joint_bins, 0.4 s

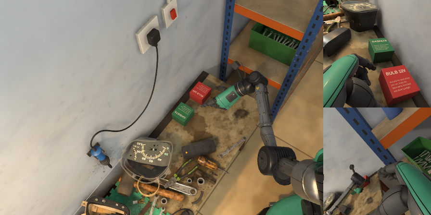R joints 27 17 -3 111 83 -68 23, 524 -51 254, -27 93 -25, 96 28 -1, 96, tips 15 -12 123, 21 106 124, 4 106 125, -13 107 122, -28 104 102. L joints 47 10 -13 66 -38 -96 155, 627 402 44, 52 45 -73, 69 -72 4, 62, tips 15 5 125, 15 -99 126, 6 -44 74, -10 -40 66, -21 -39 59. Torso joints 75. Camera 7 550 1165, 47 5 -88, -12 -99 -12

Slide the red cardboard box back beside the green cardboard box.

128 128 128 128 128 128 128 255 128 128 128 128 128 128 128 128 128 128 128 128 128 128 128 94 137 113 207 112 97 110 184 128 132 127 128 124 127 128 128 128 128 128 128 128 128 128 128
